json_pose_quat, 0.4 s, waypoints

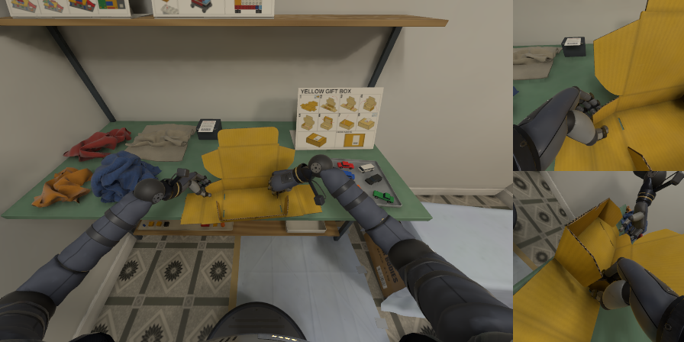R 552 -83 20, 35 6 -93, -13 99 1, 0, tips 15 41 123, 21 53 126, 3 51 125, -13 49 121, -27 48 109. L 539 188 49, 9 -58 -81, -98 -17 1, 28, tips 15 -26 124, 21 -70 125, 4 -68 125, -13 -68 121, -27 -71 110. Base. Head 0 46. Camera 127 2 576, 70 0 -71, 0 -100 0
{"right": {"position": [0.552, -0.083, 0.020], "rotation": [0.181, -0.063, 0.981, 0.019], "gripper": 0.000, "thumb": [0.015, 0.041, 0.123], "index": [0.021, 0.053, 0.126], "middle": [0.003, 0.051, 0.125], "ring": [-0.013, 0.049, 0.121], "little": [-0.027, 0.048, 0.109]}, "left": {"position": [0.539, 0.188, 0.049], "rotation": [0.204, 0.730, -0.609, 0.233], "gripper": 0.028, "thumb": [0.015, -0.026, 0.124], "index": [0.021, -0.070, 0.125], "middle": [0.004, -0.068, 0.125], "ring": [-0.013, -0.068, 0.121], "little": [-0.027, -0.071, 0.110]}, "base": [0.000, 0.000, 0.000], "head": [0.001, 0.799]}

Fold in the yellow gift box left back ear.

{"right": {"position": [0.551, -0.088, 0.002], "rotation": [0.170, -0.067, 0.983, 0.012], "thumb": [0.019, 0.073, 0.106], "index": [0.019, 0.033, 0.116], "middle": [0.005, 0.043, 0.120], "ring": [-0.012, 0.046, 0.119]}, "left": {"position": [0.512, 0.147, 0.047], "rotation": [0.145, 0.764, -0.602, 0.180], "gripper": 0.000, "thumb": [0.018, -0.053, 0.116], "index": [0.020, -0.056, 0.121], "middle": [0.004, -0.063, 0.123], "ring": [-0.013, -0.066, 0.121], "little": [-0.027, -0.068, 0.110]}, "base": [0.000, 0.000, -0.001]}
